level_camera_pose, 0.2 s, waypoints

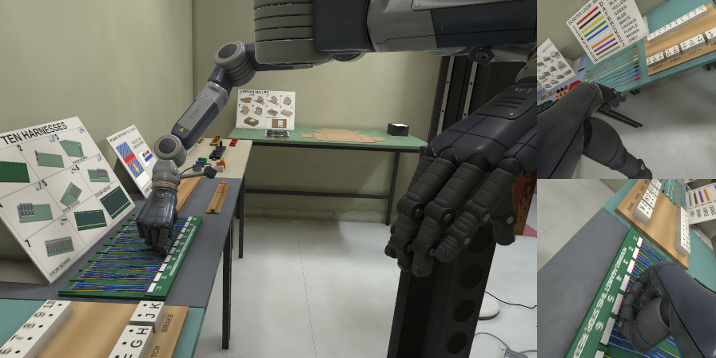R -215 407 754, 0 100 0, -4 0 -100, 0, tips 17 40 106, 19 51 108, 7 44 64, -9 41 57, -21 41 52. L 171 136 296, 0 100 0, 94 0 33, 96, tips 15 12 123, 21 -106 124, 4 -106 125, -13 -107 122, -28 -104 102. Base. Camera 411, 1 28 96, 100 -4 0
R446602438500600500496500400000t500500500i500500500m500500500r500500500l500500500 L543534324500600500594500533096t500500500i500500500m500500500r500500500l500500500 B500500500

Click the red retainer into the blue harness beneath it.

R445602438500600500496500400000t500501499i501498498m500501503r499501502l500500502 L542534324
